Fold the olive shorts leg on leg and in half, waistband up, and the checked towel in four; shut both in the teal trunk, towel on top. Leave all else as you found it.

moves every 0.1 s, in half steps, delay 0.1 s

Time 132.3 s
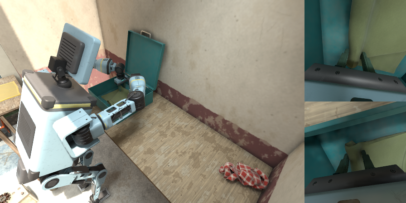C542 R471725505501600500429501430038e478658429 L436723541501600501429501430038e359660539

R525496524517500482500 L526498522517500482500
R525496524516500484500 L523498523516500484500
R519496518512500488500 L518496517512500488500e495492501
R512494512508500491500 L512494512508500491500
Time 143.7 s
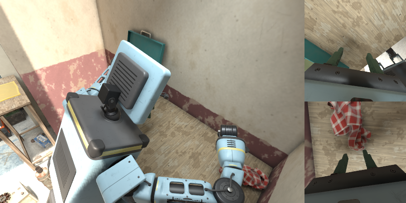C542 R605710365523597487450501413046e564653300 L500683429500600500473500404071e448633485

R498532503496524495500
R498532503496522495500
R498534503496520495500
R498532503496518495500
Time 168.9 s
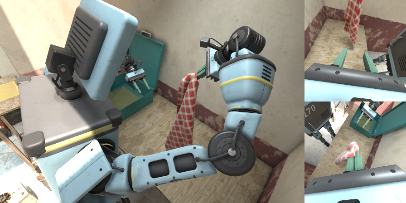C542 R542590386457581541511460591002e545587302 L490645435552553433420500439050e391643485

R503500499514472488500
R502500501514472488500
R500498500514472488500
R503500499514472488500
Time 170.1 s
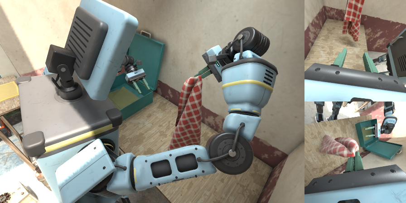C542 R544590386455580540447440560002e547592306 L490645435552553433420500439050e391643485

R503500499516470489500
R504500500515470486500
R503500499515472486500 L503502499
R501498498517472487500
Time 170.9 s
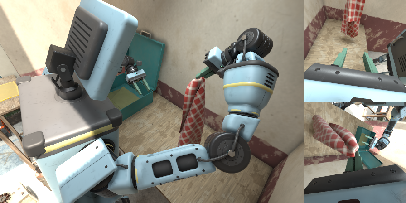C542 R545590385452578539418444511002e548595309 L491646435552553433420500439050e391644485

R503500499517472487500e499496497 L504506498500498500500
R503500499518472485500e497488489 L505508496
R503498499518472485500 L505510496
R503498499517470487500 L506510497498500499500
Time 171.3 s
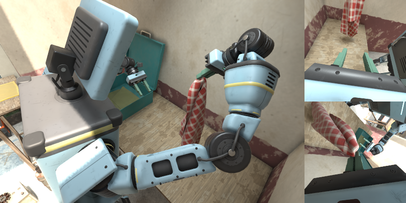C542 R546590385452578539413453485002e547594308 L492648434552553433421500439050e392645485

R503500499517470487500 L506512497
R503500499519470488500 L506512497
R503500499519472488500e499496497 L508510495500498500500
R503500499517472487500 L508512495
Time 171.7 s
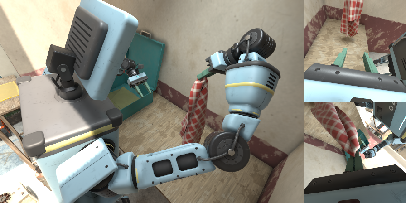C542 R546590385450577539415465460002e548595309 L493651433552552433421500439050e392646484

R501498498518472485500e499494497 L506514494
R503500499517472487500 L508516495498500499500
R503500499517472487500 L510516494498498499500
R503500499519472488500e500500500 L510514494
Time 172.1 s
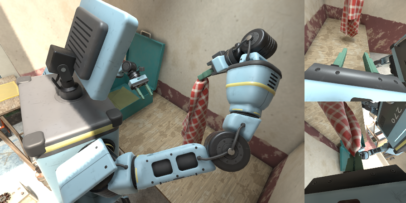C542 R547590385449577539422478441002e547594309 L495653432553552433422500438050e394648484

R503500499519472488500 L509516493
R504498498517472487500 L509516493
R503500499517472487500e500496500 L511518493498498499500
R503500499517474487500 L511518493498498499497
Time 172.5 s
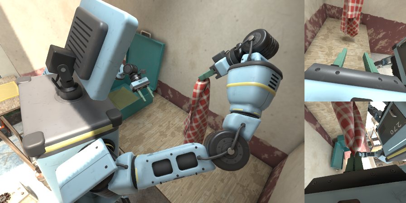C542 R548590385448577538438497422002e547595310 L497657431554551433422500437050e395650483

R503500499519474488500e499496497 L511520493
R501498498519474488500 L510518494
R503498499516474489500 L511520493500498500500
R503502499516474489500 L511522493498498499500
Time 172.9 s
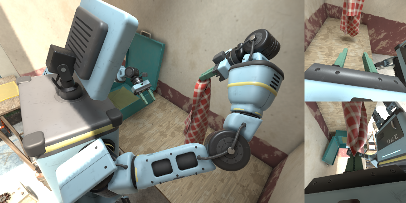C542 R548589384448576539455513412002e547594309 L500661430555551433423500437047e397652482

R502500501517474487500e500498500 L513520494
R503500499517476487500 L511520493500498500500
R502498497516476489500e498496499 L512522491500498500500
R501498498518474490500e498492496 L514522492499498497500
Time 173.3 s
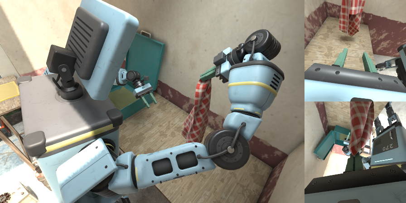C542 R549590384447576538474528408002e547594310 L502666428556550434424500436047e398655481

R503500499518476490500 L514522492
R504502500516478489500 L512524491500498500500
R503498499516476489500 L514522492
R501498498516476489500 L514524492498498499500
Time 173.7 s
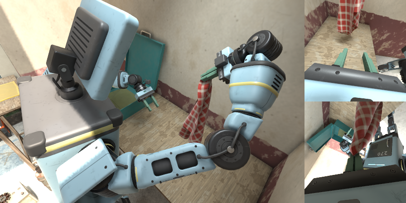C542 R549589384446575538494542409002e547594310 L506671426557549434424500435047e400658479

R502500501515478490500 L514526492498498499500
R502500501515478490500e497496501 L513524489498498499500
R503500499515478490500e496490495 L515524490
R502498497515478490500 L514524492500498500497
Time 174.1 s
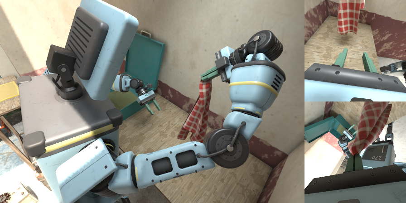C542 R550589384445575537513552415002e547594311 L509676424558548434425500434047e402662477

R503500499515480490500 L514526492500498500497
R502500501515480490500 L514526492498498499500
R501500498515480490500 L515526490498498499500
R501500498512482491500 L515524490
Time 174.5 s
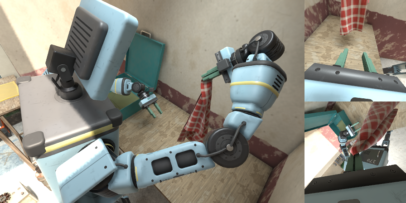C542 R550589384444574537529560425002e547593311 L512682422559547435426500433044e404665475

R501500498508490495500 L509514493
hold
hold
R499500502 L499500502
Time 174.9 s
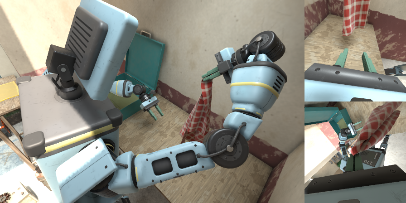C542 R550589384444574537535562430002e547594311 L514685421559547435426500433044e406667473

hold
hold
hold
L502500501
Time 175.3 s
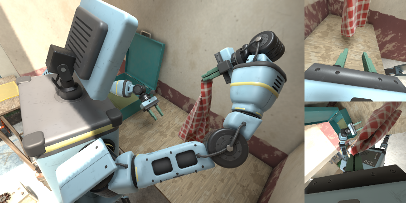C542 R550589384444574537535562430002e547594311 L514685422559547435426500433044e406667473

R499500502
hold
hold
hold
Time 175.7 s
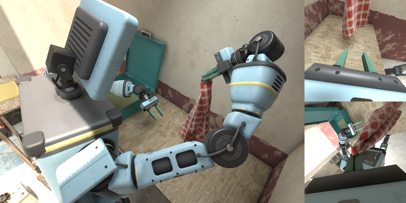C542 R550589384444574538535562430002e547594311 L514685422559547435426500433044e406667473

hold
hold
hold
hold
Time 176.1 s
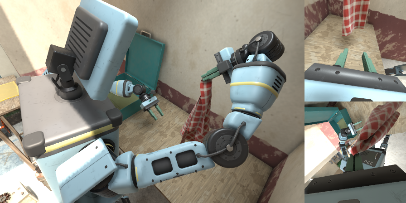C542 R550589384444574537535562430002e547594311 L514685422559547435426500433044e406667473

hold
hold
hold
hold
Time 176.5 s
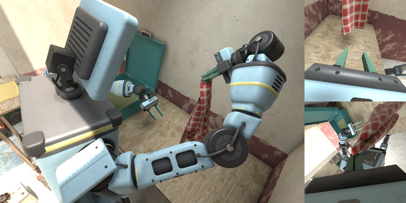C542 R550589384444574537535562430002e547594311 L514685422559547435426500433044e406667473

hold
hold
hold
hold
hold
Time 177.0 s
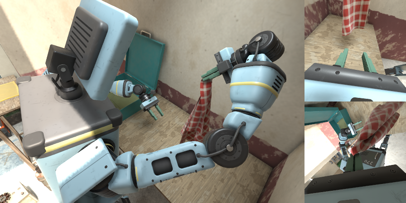C542 R550589384444574537535562430002e547594311 L514685422559547435426500433044e406667473

hold
hold
hold
hold
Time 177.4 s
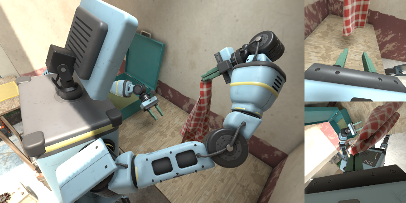C542 R550589384444574537535562430002e547594311 L514685422559547435426500433044e406667473

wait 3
R501500503500502500500 L501500494500494500500
R500498507500506500500 L504498489500490500500
R499498509500510500500 L505498484502488501500e501496503
R500500512500512500500 L507498481502486501503e503496502
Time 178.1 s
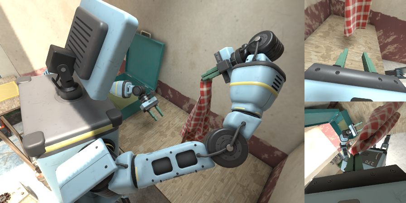C542 R550589385445574539533562429002e547594311 L515685420562548438430500429044e406667473

R502500513500514500500 L508498479502484501500e505502499
R502500513500514500500 L507500476499482502500e506510494
R501500514501514498500 L508496475499482502500
R501500514501516498500 L509496473502482501500
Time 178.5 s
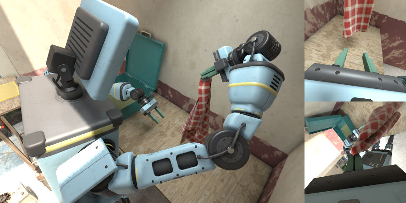C542 R550589388449574544526562426002e547594310 L516685415569549447439499421047e407667473

R498498515502516501500 L511496474502480501500
R500500516502516501500 L509498473501478503500
R501502517500518500500 L509498473501478503500
R501500514500518500500e498492487 L510498476502478501503
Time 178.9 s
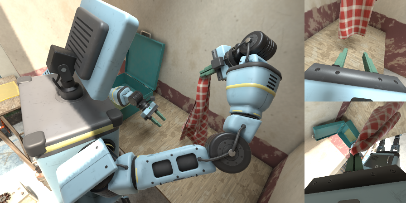C542 R550589391456574551516562424002e548595308 L518684409576550458452499412047e410673467

R501498514500516500500 L510498476502480501500
R501498514500516500500 L508498475501480503500
R501500514500516500500 L507498476501480503500
R502500513500516500500 L508498479502482501500
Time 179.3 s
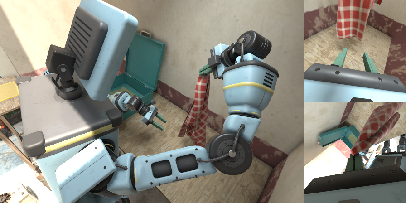C542 R550589395462574556506562422002e547594306 L520684404580552471466499406050e413681458

R500498512502514501500 L508498479502484501500
R500500512500512500500 L507498481502484501500
R501500510500510500500 L505498484500486500500
R499500509500508500500 L504498486499490502500
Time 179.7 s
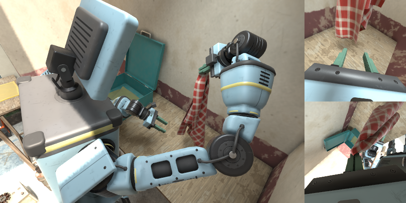C542 R550589397467574559499562422002e547593305 L522684400583553481477500403050e418686449

R500500504500506500500 L502498492500494500500
hold
hold
hold
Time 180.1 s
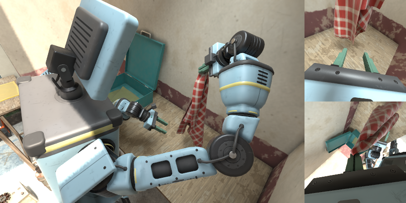C542 R550589398470574560496562422002e547593305 L523683398584553485482500402050e419688445

hold
hold
hold
hold
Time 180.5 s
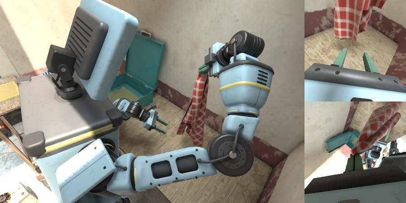C542 R550589398470574560496562422002e547593305 L523683398584553485482500402050e419688446

hold
hold
hold
hold
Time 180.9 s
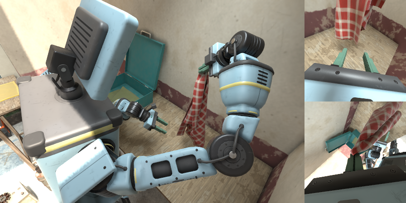C542 R550589398470574560496562422002e547593305 L523683398584553485482500402050e419688446

hold
hold
hold
hold
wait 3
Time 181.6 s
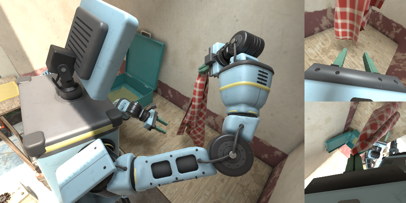C542 R550589398470574560496562422002e547593305 L523683398584553485482500402050e419688446

hold
hold
hold
hold
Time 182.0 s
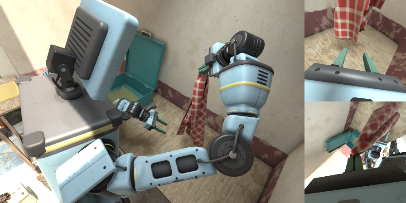C542 R550589398470574560496562422002e547593305 L523683398584553485482500402050e419688446

hold
hold
hold
Le505494508
Le511482525
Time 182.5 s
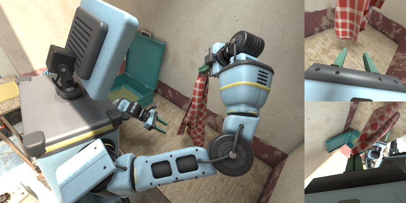C542 R550589398470574560496562422002e547593305 L523683398584553485482500402050e419688446

L500500500e516468540
Le519460546
L498502499e521456547
Le523456544
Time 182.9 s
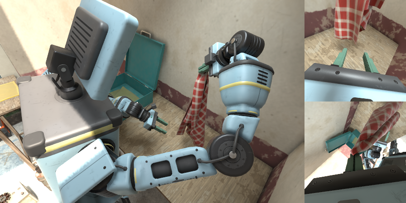C542 R550589398470574560496562422002e547593305 L523683398584552485482500402050e422682453

Le523454539
L500500500501502503500e518464529
Le509482512
hold
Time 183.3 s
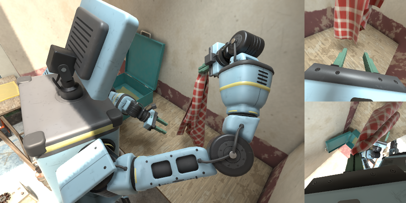C542 R550589398470574560496562422002e547593305 L523683398583553485482500402050e426673461

hold
hold
L514504496498496492500
L526510492496492484497
L528514491497492482500
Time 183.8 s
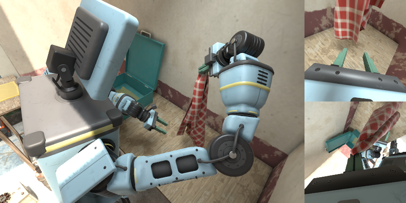C542 R550589398470574560496562422002e547593305 L524684398585551485483500401050e426674461

L529512494499492483500
L529510494498494485500
L526510495498494487500
L526508495499496490500
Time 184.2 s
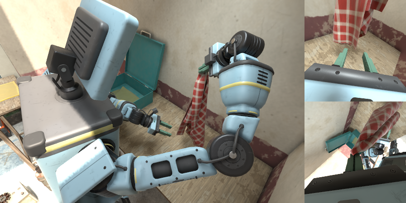C542 R550589398470574560496562422002e547593305 L530687397591540489488500401047e425680454

L525506496498498492500
L523504497500498493500
L523504497
L524502498499500497500e516494496
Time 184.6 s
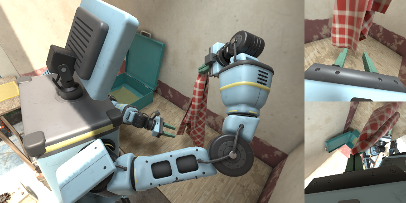C542 R550589398470574560496562422002e547593305 L536688396594534491491500400047e426683449

L523500500
L521502501499500497500
L520502498
L519500500
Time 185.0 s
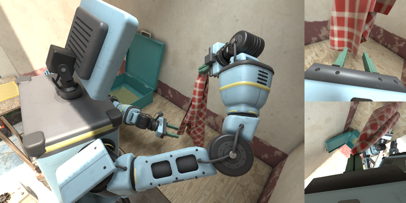C542 R550589398470574560496562422002e547593305 L541689396594532491491500400047e429682448

L518500501501500498500
L511500502
hold
L500500500
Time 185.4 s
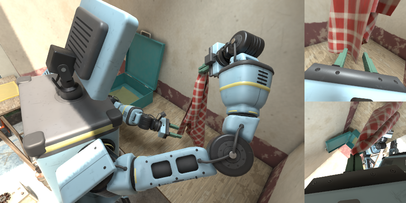C542 R550589398470574560496562422002e547593305 L544689396595531491491500400047e432682447

hold
L500500500500500500488
L500502500
L500504500500500500479
L500504500
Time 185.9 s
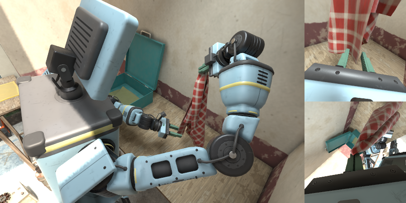C542 R550589398470574560496562422002e547593305 L544689396595531491491500400035e432682447

L500504500
L499504502500500500478
hold
hold
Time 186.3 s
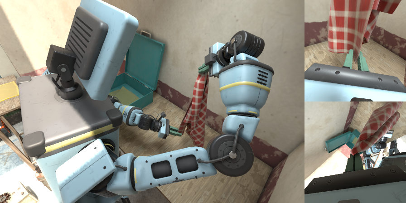C542 R550589398470574560496562422002e547593305 L544690396595531491491500400008e431682447

hold
hold
hold
hold
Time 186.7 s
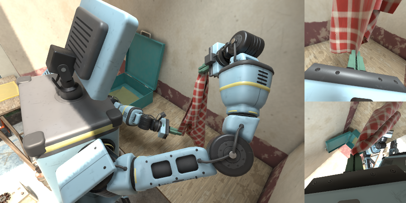C542 R550589398470574560496562422002e547593305 L544690396595531491491500400002e431682447

hold
hold
hold
hold
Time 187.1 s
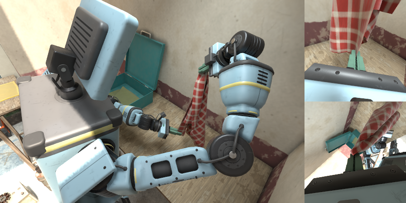C542 R550589398470574560496562422002e547593305 L544690396595531491491500400002e431682447

hold
hold
hold
R503500495 L495494509500502504500
R506502490498498499500 L487490518500506507500
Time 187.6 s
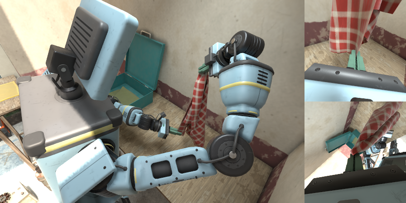C542 R550589398470574560496562422002e547593305 L544690396595531491491500400002e431682447

R506502485 L483488525502508508500
R506502485496498500500 L480490526501508510500
R506502482496496500500 L477486528501510510500
R504502481496496500500 L475484530503512511500
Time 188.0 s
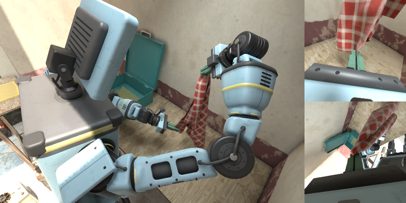C542 R552590395469575558498560420002e547593304 L540687402592538486485500401002e430677455

R506502478496498500500 L473482533504512514500
R504504477496498500500 L470480536504512514500e490438559
R504506474496496500500 L467478536504514514500
R504510474496496500500 L465476535502514515500
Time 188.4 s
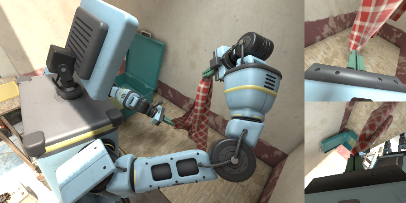C542 R553591390468577555500558418002e547593302 L533683409586546479476500403002e427666467

R502512473496496500500 L465474535504514516500
R500514472494496499500 L462474536507516516500
R498514471494496499500 L460472537507516516500
R497518473494494499500 L460470537506516517500
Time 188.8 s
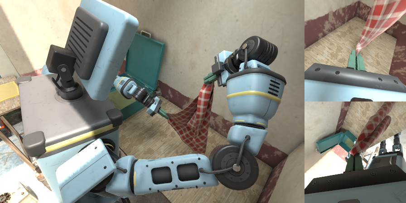C542 R553593384467580551503555416002e548595299 L525677417577557472466501406002e423651478

R495522474494494499500 L461468535508516518500
R495524474494496499500 L461468535509516517500
R493528473494496499500 L459468534509518517500
R491530472494496499500 L458468531509518517500
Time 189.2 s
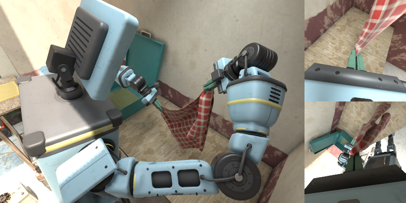C542 R552598378466582546507551414002e548597295 L516669424566568467455501411002e417637485

R489532475494494499500 L458466531509516517500
R489534475496494500500 L458466528510516518500
R486538476496496500500 L460468528511516516500
R485540477494496499500e497512470 L462466524511516516500
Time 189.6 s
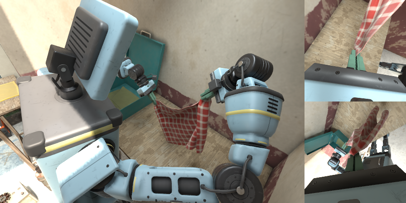C542 R550606372465584542510548413002e548601289 L506662430553577465444500417002e412627487

R484540479494494499500 L462466522511516516500
R482540480494494499500 L462468522512516514500
R482544483494496499500 L465468519511516513500
R482544483494496499500 L466468517511516513500
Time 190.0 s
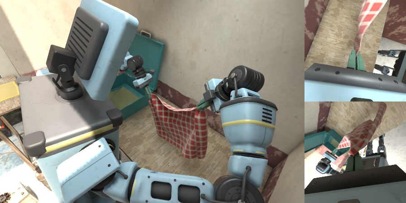C542 R546615368465586537514544411002e548604283 L498654435539586466434500425002e409621488

R481542484496496500500 L469472514512514512500
R481542484496496500500 L470472512512514512500
R480542486494496499500 L471472510512514512500
R481540489495496497500 L473474510511512509500
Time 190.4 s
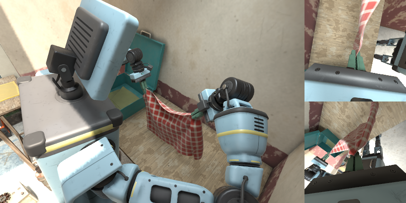C542 R542624364464587533517541410002e547608279 L491648438528591470426500432002e409616489

R480538491497496498500 L474476508509510508500e498474499
R480536491 L475478506509512508500
R483534493496498500500 L478478506509510508500
R486530492496496500500 L484480504509508505500
